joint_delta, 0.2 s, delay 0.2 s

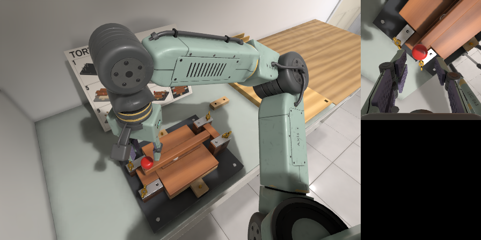R joints 24 117 -57 113 129 -106 129, 477 236 1070, 0 0 -100, -44 -90 0, 46. Torso joints 598. Base. Camera 261 218 1444, 60 -19 -78, -26 -96 3

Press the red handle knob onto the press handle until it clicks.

R513521532485530481500549 B500500500
